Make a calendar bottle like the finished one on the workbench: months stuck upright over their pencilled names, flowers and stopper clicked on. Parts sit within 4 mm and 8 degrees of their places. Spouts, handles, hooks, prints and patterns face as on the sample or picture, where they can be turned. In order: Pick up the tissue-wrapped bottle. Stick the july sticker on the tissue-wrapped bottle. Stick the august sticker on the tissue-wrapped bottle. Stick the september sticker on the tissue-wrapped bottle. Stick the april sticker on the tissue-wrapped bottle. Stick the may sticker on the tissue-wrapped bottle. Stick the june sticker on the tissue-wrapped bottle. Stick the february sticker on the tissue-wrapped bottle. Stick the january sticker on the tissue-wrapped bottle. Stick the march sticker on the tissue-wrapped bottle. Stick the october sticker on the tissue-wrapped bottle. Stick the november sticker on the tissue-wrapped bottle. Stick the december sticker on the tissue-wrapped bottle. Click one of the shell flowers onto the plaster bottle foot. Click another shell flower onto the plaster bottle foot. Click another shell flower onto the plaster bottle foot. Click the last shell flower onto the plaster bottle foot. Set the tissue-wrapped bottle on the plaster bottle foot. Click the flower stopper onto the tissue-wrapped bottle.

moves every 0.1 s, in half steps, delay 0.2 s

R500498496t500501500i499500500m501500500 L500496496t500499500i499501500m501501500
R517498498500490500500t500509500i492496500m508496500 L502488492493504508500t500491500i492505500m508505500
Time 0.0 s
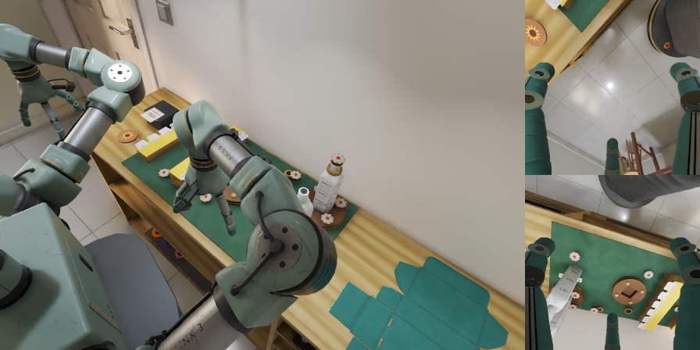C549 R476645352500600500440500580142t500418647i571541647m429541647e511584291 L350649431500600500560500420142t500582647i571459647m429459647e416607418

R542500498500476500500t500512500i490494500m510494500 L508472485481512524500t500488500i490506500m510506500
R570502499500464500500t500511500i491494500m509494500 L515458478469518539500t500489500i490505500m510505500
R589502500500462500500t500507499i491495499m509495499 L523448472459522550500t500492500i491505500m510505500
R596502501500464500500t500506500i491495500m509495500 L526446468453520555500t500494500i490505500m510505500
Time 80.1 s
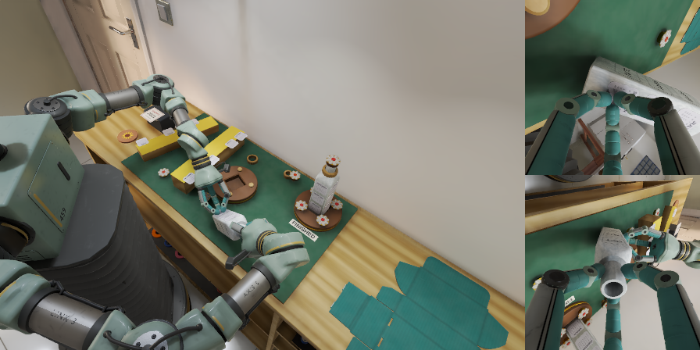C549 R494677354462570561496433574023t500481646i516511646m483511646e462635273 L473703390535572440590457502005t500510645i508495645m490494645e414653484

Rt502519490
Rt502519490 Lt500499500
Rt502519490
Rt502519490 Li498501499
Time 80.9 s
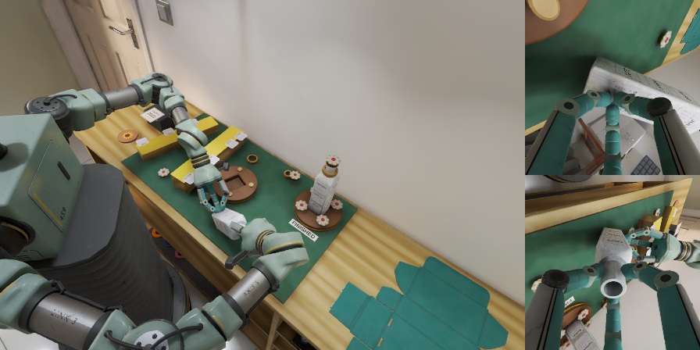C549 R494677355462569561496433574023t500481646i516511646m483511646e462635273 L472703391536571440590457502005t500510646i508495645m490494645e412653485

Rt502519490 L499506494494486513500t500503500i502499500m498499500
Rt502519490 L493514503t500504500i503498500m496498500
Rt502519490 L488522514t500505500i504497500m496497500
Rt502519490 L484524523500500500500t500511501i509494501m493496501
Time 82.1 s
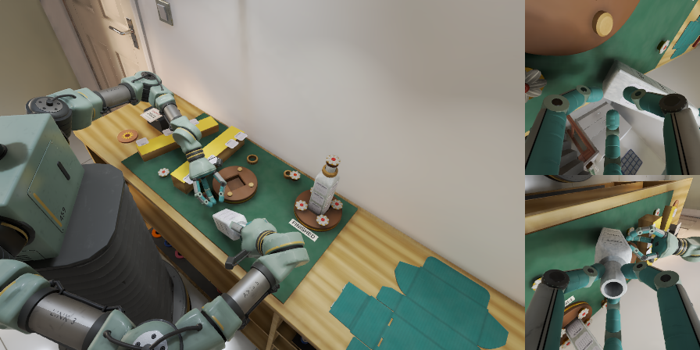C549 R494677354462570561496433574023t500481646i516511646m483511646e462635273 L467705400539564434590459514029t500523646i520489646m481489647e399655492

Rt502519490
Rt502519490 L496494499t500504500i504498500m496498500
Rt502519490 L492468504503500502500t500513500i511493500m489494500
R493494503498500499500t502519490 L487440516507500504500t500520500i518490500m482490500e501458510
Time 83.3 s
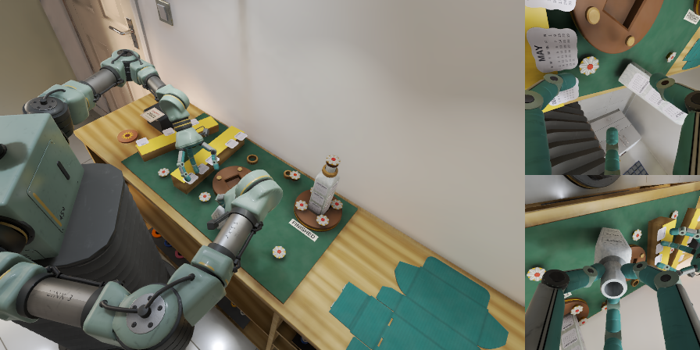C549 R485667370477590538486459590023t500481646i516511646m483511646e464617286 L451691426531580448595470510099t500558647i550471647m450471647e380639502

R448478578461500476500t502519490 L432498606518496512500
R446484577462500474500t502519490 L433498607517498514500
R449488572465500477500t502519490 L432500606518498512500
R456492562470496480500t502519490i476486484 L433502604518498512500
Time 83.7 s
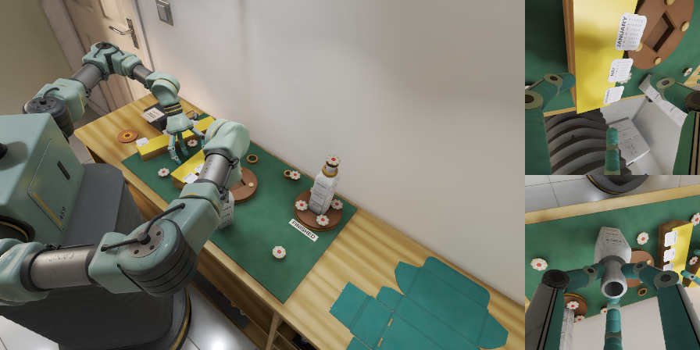C549 R476664383491599514482484597023t500481645i517511646m483511646e463604307 L440692446526587458597476509100t500558647i550471647m450471647e362635504

R472494539483476486500t502519490 L433504604518496512500
R487496516493452493500t502519490i476486485 L433504604518496512500
R498494499499420497500t502519490 L434506602520496513500
R499494494502394501500t502519490 L434508602520496513500e444496494
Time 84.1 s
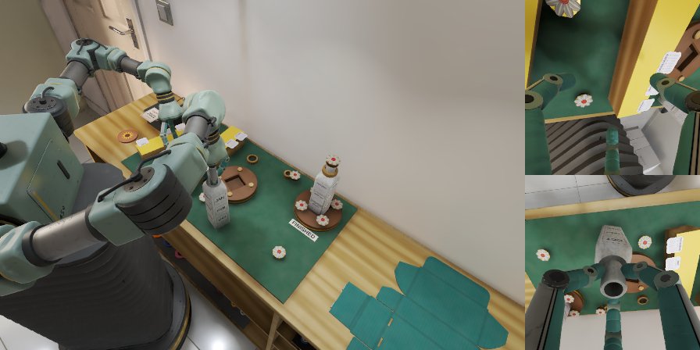C549 R471664392500600500469500595023t500481645i516511646m483512646e459598322 L427693466520592468598482509100t500558647i550471647m450471647e348633504

R498494496502380501500t502519490i476486484 L434516602522496514500e452500492
R497496498500374500500t502519490 L436524599523496516500e462502492
R497494501501374498500t502519490 L450538575522496514500
R498496499501378498500t502519490 L469546547517496511500
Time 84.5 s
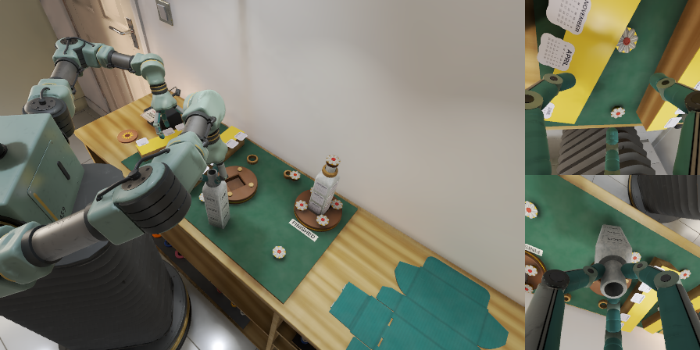C549 R471664392500600500416499554023t500481645i517511646m483512646e459597322 L416696484513597480599489510100t500558647i550471647m450471647e338632502

R499496497500396500500t502519490 L485536519511498505500
R499496494500418500500t502519490 L494516506
R498494496500450500500t502519490
Rt502519490
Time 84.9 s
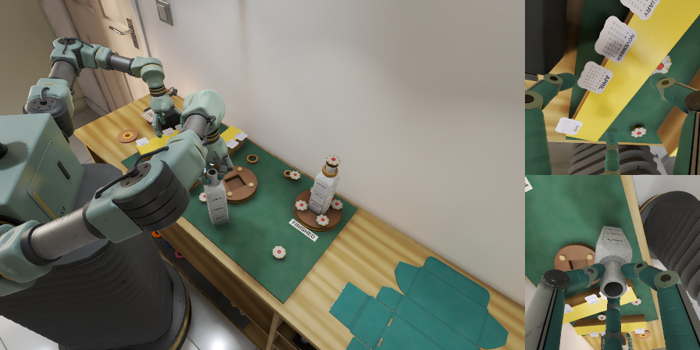C549 R471664392500600500400500491023t500481645i517511646m483512646e459597322 L412703491508599488599493510100t500558647i550471647m450471647e337632502

Rt502518490
Rt502518490
Rt502519490m525487485
R500496493503500499500t502518491 L499500497
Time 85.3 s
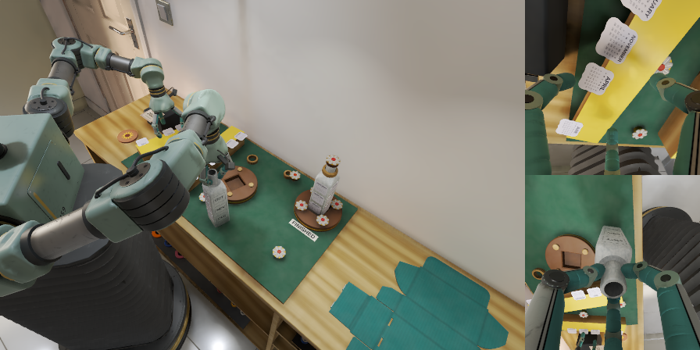C549 R471664392500600500402500481023t500482645i517511646m483512646e459597322 L412703491508599488599493510100t500558647i550471647m450471647e337632502

R512494475511500505500t502518491 L501514498
R527494448522498514500t502518491 L502528497
R542498427532496521500t502518491i475486484 L502536497
R550506415538494523500t502518491 L502532494
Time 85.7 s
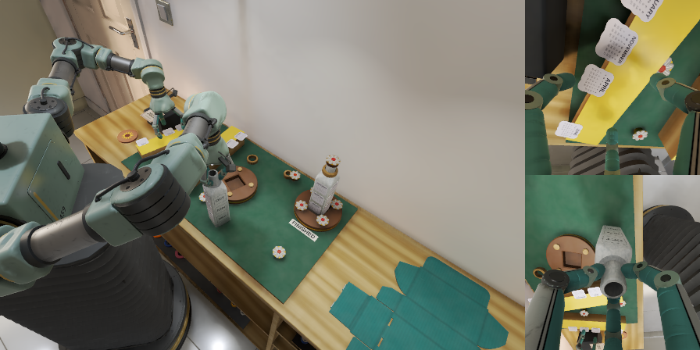C549 R473664389497600506402498481023t500481646i517511646m483512646e460598316 L412705491508599488599493510100t500558647i550471647m450471647e338632502

R549512412539494524500t502518491 L501522496
R547516416539496524500t502518491 L501512496t500497500i498501500m502502500
R547524419539498524500t502518490i476485484 Lt500494500i495503500m504503500
R548532421539500524500t502518490 Lt500496500i497501500m502501500
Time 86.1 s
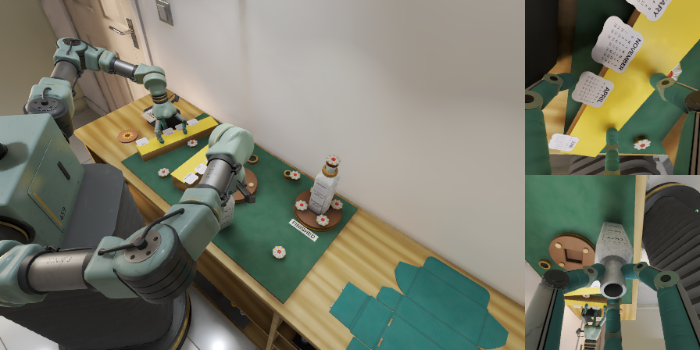C549 R482665375482594528404488476023t500482645i516511646m483511647e464610293 L413710491508599488599493510099t500558647i550471647m450471647e340632502

R550540422540500527500t502518491 L499498497t500499500i498501500m502502500
R546546425538500526500t502518490i477486485 L499496497t500498500i497502500m505503500
R539546435535500523500t502518491 L498492499502500501500
R530540448528500519500t502518491 L497490501t500497500i496502500m504503500
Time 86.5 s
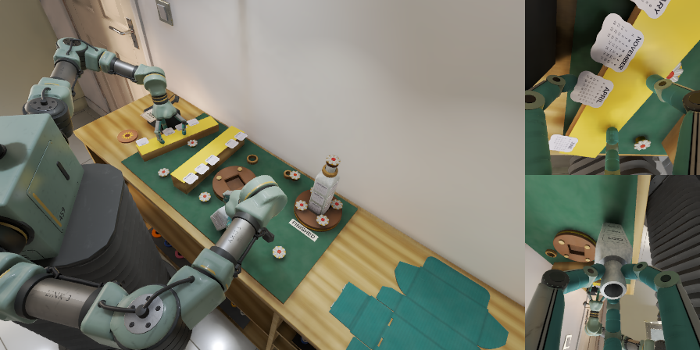C549 R490671361468581549406480472023t500482645i516511646m483511647e463624279 L413710490508599488599493510092t500554647i546473647m453472647e340632502

R516526470519500511500t502518491 L497488501503500502500t500496500i495502500m504503500
Rt502518491 L497490501t500496500i495502500m504503500
Rt502518491 L494492501t500495500i496502500m504502500
Rt502518491 L495494504502500501500t500495500i496503500m504502500
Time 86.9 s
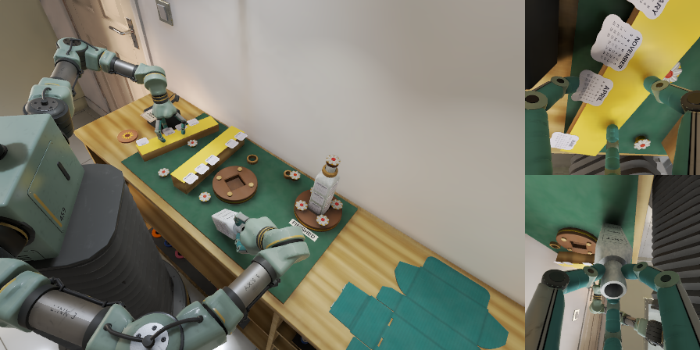C549 R495677355462570560408476469023t500482645i516511646m483511647e462633274 L413709491507599489599494510081t500549647i541476647m458476647e340632502

Rt502518491 L495496504503500502500t500495500i496502500m504502500
Rt502518491 L495498504t500498500i497502500
Rt502518491i477485485 L493498503503500502500t500496499i495503499m505503499
Rt502518491m526488484 L493498503t500497500i497502500m503502500
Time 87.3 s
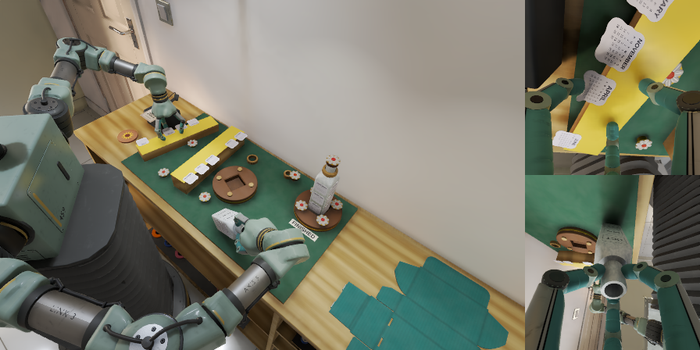C549 R494677355462570560408476469023t500482645i516511646m483511647e462633275 L412709492506599490599495510071t500544647i537478647m462478647e340632502

R497498498t502518491 L493498503504500501500t500495500i496502500m504502500
Rt502518491 L495498504t500496500i496502500m504502500
Rt502518491 L495498504503500502500t500495500i496502500m504502500
Rt502518491i477486486 L495498504t500495500i496502500m504502500
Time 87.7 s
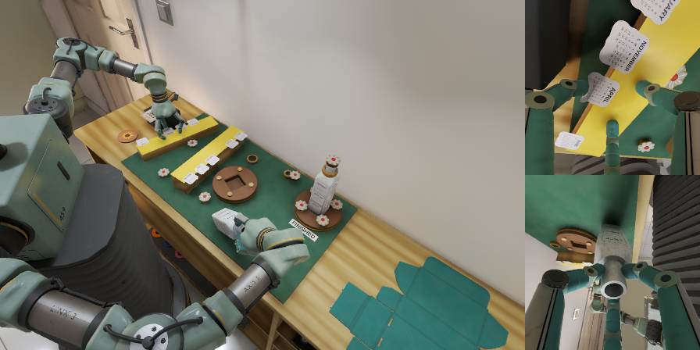C549 R494677355462571560408476469023t500482645i516511646m483512646e462633275 L411709493505600492599495510061t500539646i533481647m467481646e339632502

Rt502518491 L495498504t500496500i496502500m504502500
Rt502518491i477486485m526487484 L495498504502500501500t500496500i496502500m504502500
Rt502518491 L493498503503500502500t500496500i496502500m504502500
Rt502518491 L493496503t500496500i496502500m504503500
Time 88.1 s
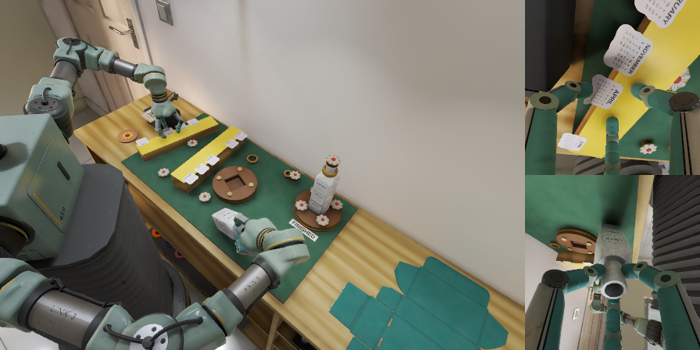C549 R494677355462571560408476469023t500482645i516511646m483512646e462633275 L410709494504600493599496510050t500533646i529483647m471483646e339632502

Rt502518491 L494496501503500502500t500496500i496502500m504503500
Rt502518491 L495496504t500496500i496502500m504502500
Rt502518491 L495496504503500502500t500496500i496502500m504502500
Rt502518491 L495496504t500496500i496502500m504502500
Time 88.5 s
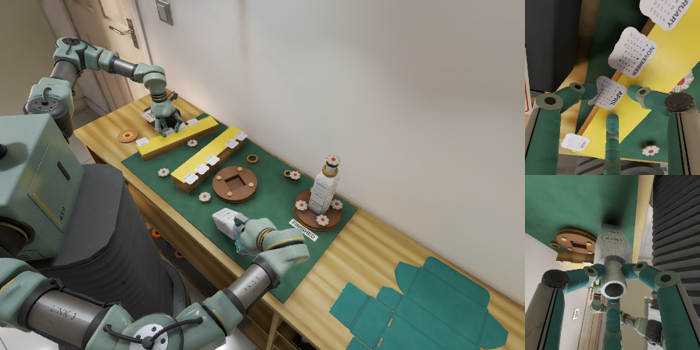C549 R494677355462571560408476469023t500482645i516511646m483512646e462633275 L410709495503600495599498510040t500528646i524486647m476486646e340632502

Rt502518491 L495496504t500496500i496502500m504502500
Rt502518491 L493496503502500501500t500496500i496503500m504502500
Rt502518491 L493496503503500502500t500496500i496503500m504502500
Rt502518491 L495496504t500496500i495503500m504503500
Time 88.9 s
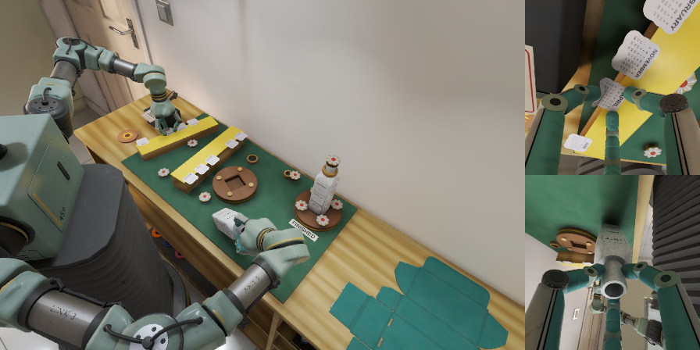C549 R494677355462571560408476469023t500482645i516511646m483512646e462633275 L409709496502600496599498510030t500523646i520489647m480488646e339632502

Rt502518491 L495496504504500501500t500496500i495502500m504503500
Rt502518491 L495498504t500496500i495502500m504503500
Rt502518492 L496498502503500502500t500496500i495503500m504502500
Rt502518492 L498498499503500502500t500496500m504502500
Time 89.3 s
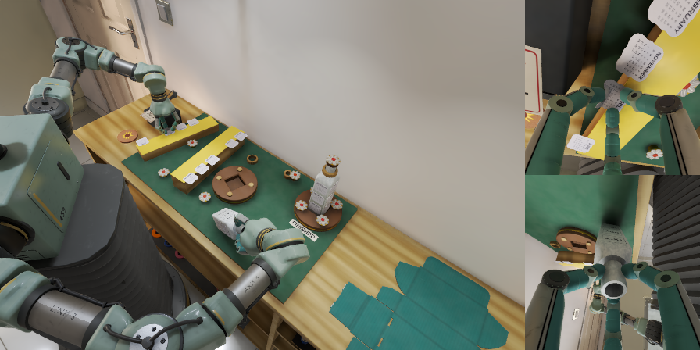C549 R494677355462571560408476469023t500482645i516511646m483512646e462633274 L408709497501600498599499510019t500518646i515491647m485492647e339632502

Rt502518491i476485484 L499496497503500502500t500498499i496502498m503502498
Rt502518491 Lt500497499i495503497m505503498
Rt502518491
Rt502518491i477486485
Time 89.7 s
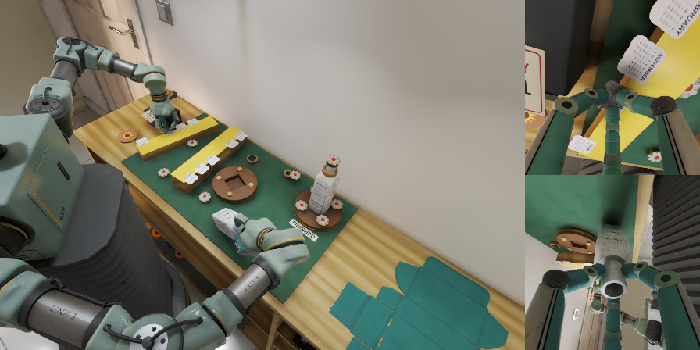C549 R494677355462571560408476469023t500482646i516511646m483512646e462633274 L408709497500600500599500510009t500514646i510494646m490494645e340632502

Rt502518491
Rt502518491
Rt502518491 Li498500500
Rt502518491i476485485
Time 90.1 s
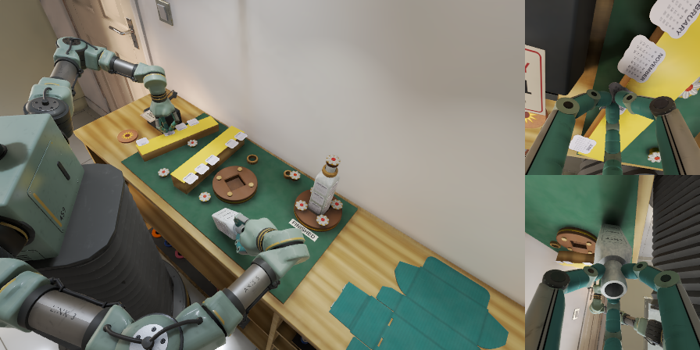C549 R494677355462571560408476469023t500482646i516511646m483512646e462633274 L408709497500600500599500510005t500512645i509496645m492495645e340632502

Rt502518491 L498490499t500499500
Rt502518491 L498480499
Rt502518491 L498466499
Rt502518491 L500456493498500499500i498501499
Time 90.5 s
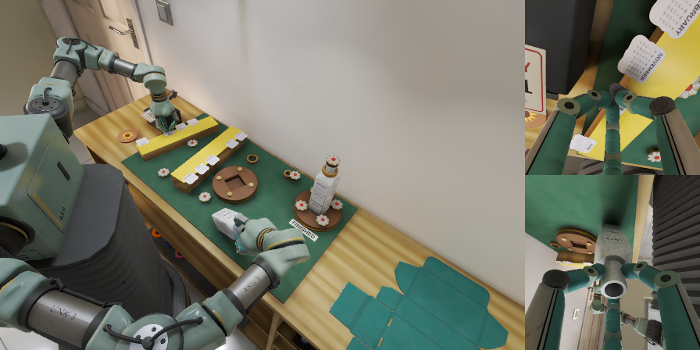C549 R494677355462571560408476469023t500482646i516511646m483512646e462633274 L408708497500600500599500510004t500512645i508495645m491495645e340632502

Rt502518491 L514450471488502492500m502501499
Rt502518491 L530450445478502486500
Rt502518491 L546456420472502481500t500499500
Rt502518491 L556462402472502481500m501500500
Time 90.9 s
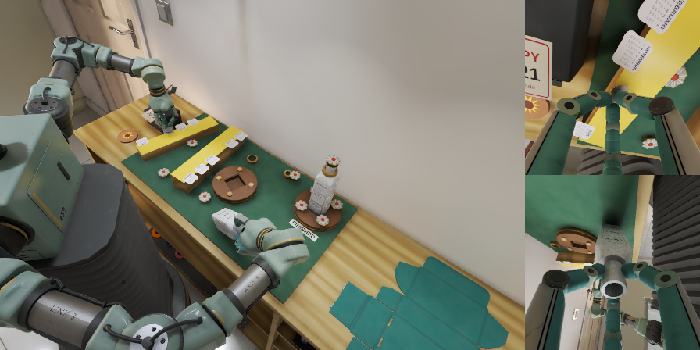C549 R494677355462571560408476469023t500482646i516511646m483512646e462633274 L410700493504600494599497510004t500512645i508495645m492496645e338631502

Rt502518491 L561468394473502482500
Rt502518491 L562470393475502483500
Rt502518491 L562470393477502484500i498502499m502500499
Rt502518491 L561470391477502484500t500499499
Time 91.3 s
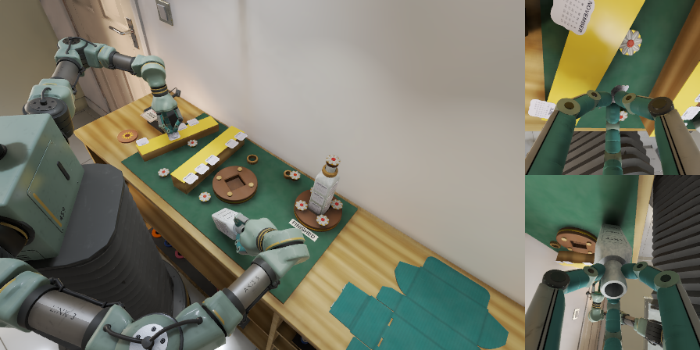C549 R494677355462571560408476469023t500482646i516511646m483512646e462633275 L422695475515596478599487510004t500511646i508495645m492496645e344632503

Rt502518491 L561472391477502484500
Rt502518491 L561472391478500486500
Rt502518491 L561472391478500486500m501500500e577506503
Rt502518491 L562472393480502484500e581504501
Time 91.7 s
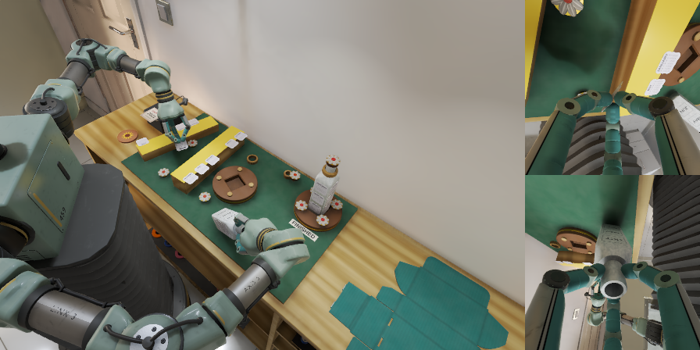C549 R494677355462571560408476469023t500482646i516511646m483512646e462633275 L433690455523591465597480511003t500511645i508496645m492496645e355634504

Rt502518491 L562474393480502484500e586502497
Rt502518491 L562474393480502484500t500499500
Rt502518491 L561474391478500486500
Rt502518491 L561474391478500486500
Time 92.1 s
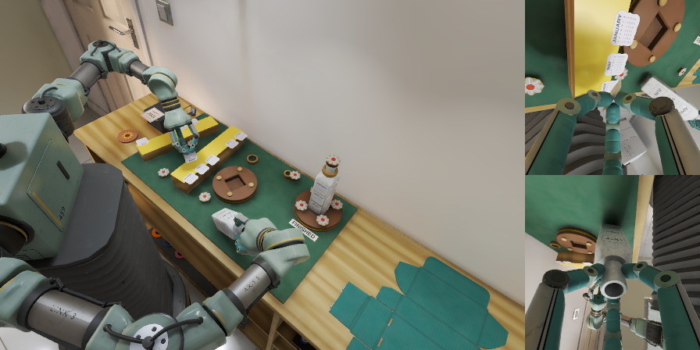C549 R494677355462571560408476469023t500482646i516511646m483512646e462633274 L445685436530583454595473513004t500511645i508496645m492496645e369634504

Rt502518491 L561474391478500486500
Rt502518491 L562474393480502484500i497501499
Rt502518491 L562474393480502484500m502500499
Rt502518491 L562476393480502484500e594524464
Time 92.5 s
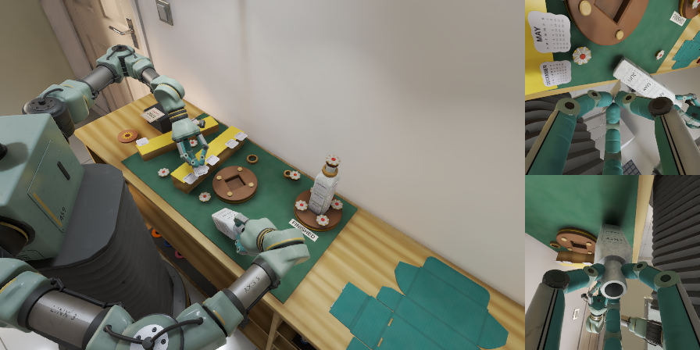C549 R494677355462571560408476469023t500482646i516511646m483512646e462633274 L456681417537574443593466516004t500511646i508495645m492496645e386637500

Rt502518491 L561476391478500483500e594524457
Rt502518491 L561478391476500482500
Rt502518491 L561480391475500481500m502500500
Rt502518491 L560480396473500479500i498502499
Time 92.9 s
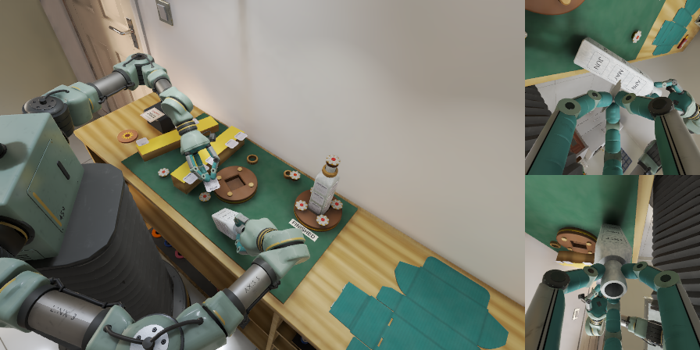C549 R494677355462571560408476469023t500482646i516511646m483512646e462633274 L468677397543562434589460521003t500511646i508495645m492496645e402642493

Rt502518491 L552488407475500481500
Rt502518491 L542498427480500484500m502500499
Rt502518491 L524500456486500488500t500498499i497502498
Rt502518491
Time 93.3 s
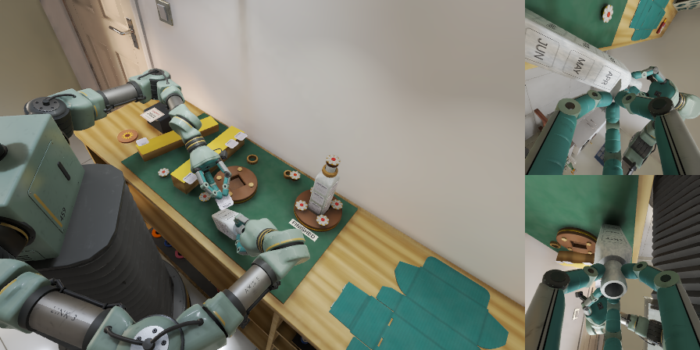C549 R495677355462571560408476469023t500482646i516511646m483512646e462633274 L479674380549546426585454527003t500511646i508496646m492496645e414652484

Rt502518491
Rt502518491 L496498499i497502499
Rt502518491 Lt500499500
Rt502518491i476486485
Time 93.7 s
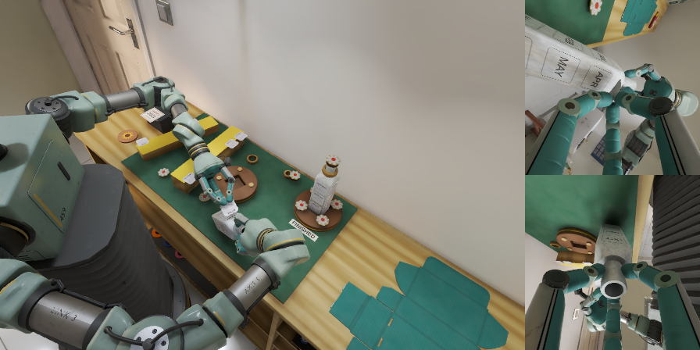C549 R494677355462571560408476469023t500482646i516511646m483512646e462633274 L480674378550542424583452528003t500511645i508496645m492496645e415655483

Rt502518491 L498500499
Rt502518491 L500506493500498500500
Rt502518491m526487483 L504516486502496501500t500498499
Rt502518491 L503522488508496506500
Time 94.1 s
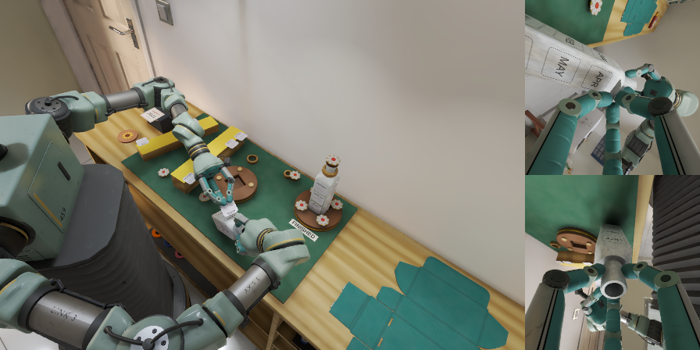C549 R494677355462571560408476469023t500482646i516511646m483512646e462633274 L480675377550542425583452528003t500511646i508496646m492496645e415655482

Rt502518491 L500524493517498511500e527476485
Rt502518491 L499524497525498517500e536456483
Rt502518491 L499520494530500520500e546450471
Rt502518491 L501516491530500520500e547450469
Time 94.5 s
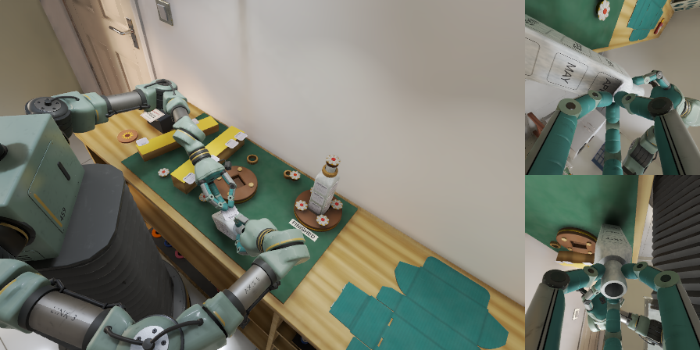C549 R495677355462571560408476469023t500482646i516511646m483512646e462633274 L481680376549551429585455526003t500511646i508496646m492496645e419653480

Rt502518491 L505512489527500518500
Rt502518491 L504508491520500513500i497502498
Rt502518491 L504506491513500509500
Rt502518491 L502504494510500507500
